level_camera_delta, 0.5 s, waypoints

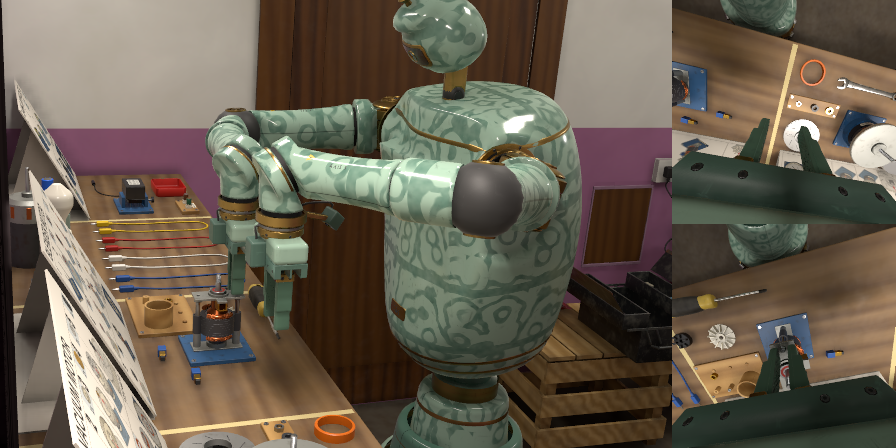R -128 564 1445, 0 100 0, 33 0 -94, 12. L -48 512 1208, 0 100 -1, 34 -1 -94, 41. Base. Camera 682, 2 30 96, 100 -7 0

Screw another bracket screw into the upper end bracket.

R454468532500458500502 L500500500 B500500500
